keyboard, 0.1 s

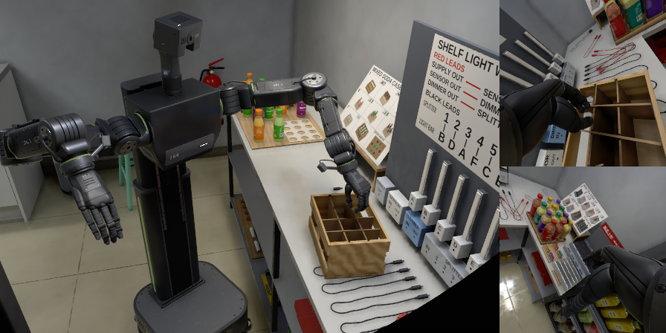R -298 554 685, 0 100 0, 65 0 -76, 81, tips 13 -10 103, 18 89 104, 3 90 105, -11 90 102, -24 88 86. L 318 806 1065, 0 100 0, -65 0 76, 14, tips 12 -26 104, 20 -53 106, 6 -53 105, -8 -34 56, -18 -33 50. Base. Camera 1806, 0 52 85, 100 1 0

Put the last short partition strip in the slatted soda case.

R> f1 s2 L> s1 B -2 2 0.4
